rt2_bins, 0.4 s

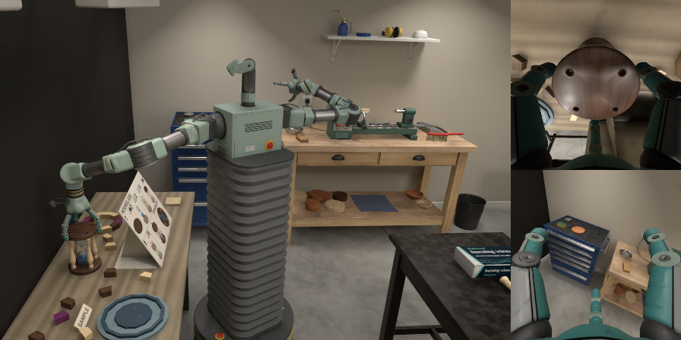R 384 -513 587, 96 -19 -19, -24 -92 -29, 142, tips 0 -82 147, 71 41 147, -71 41 147. L 43 762 173, 0 0 -100, 100 3 0, 123, tips 0 70 147, 60 -35 147, -59 -35 147. Base. Camera -1510 1016 1014, 76 -53 -37, -56 -83 4

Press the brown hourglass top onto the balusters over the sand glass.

0 128 128 128 128 128 128 0 128 128 128 128 128 128 128 128 128 128 128 136 128 128 128 1 128 136 128 134 124 128 121 124 128 128 128 128
